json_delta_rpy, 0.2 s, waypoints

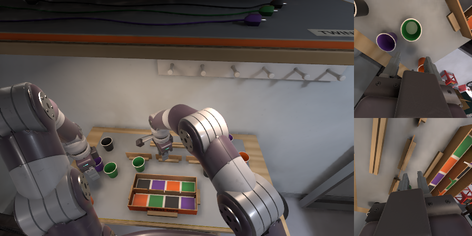R 459 96 105, 0 -1 -100, -82 -57 0, 24. L 354 369 129, 0 -1 -100, -81 -58 1, 62. Base. Camera 24 7 766, 72 4 -70, 6 -100 0

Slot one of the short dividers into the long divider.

{"right": {"position": {"x": 16.0, "y": 1.8, "z": 0.0}, "rotation": {"roll": 0.5, "pitch": -0.3, "yaw": -16.5}}, "left": {"position": {"x": -0.5, "y": -0.2, "z": 0.2}, "rotation": {"roll": 0.2, "pitch": 0.0, "yaw": -0.5}}, "base": {"forward": -0.1, "left": -0.2, "turn_left": 0.0}}
